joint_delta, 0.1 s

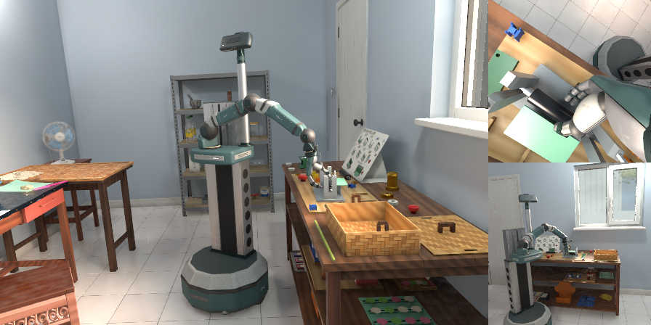R joints -89 58 68 43 160, 79 702 87, -19 72 -66, 26 -61 -74, 49, tips 15 15 124, 24 78 125, 6 79 125. Torso joints 608. Base. Camera 1726 1270 543, -83 -52 -20, -52 85 -5

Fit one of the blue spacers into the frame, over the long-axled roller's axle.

R507460550486478499t500500500i500500500m500500500 B500500500
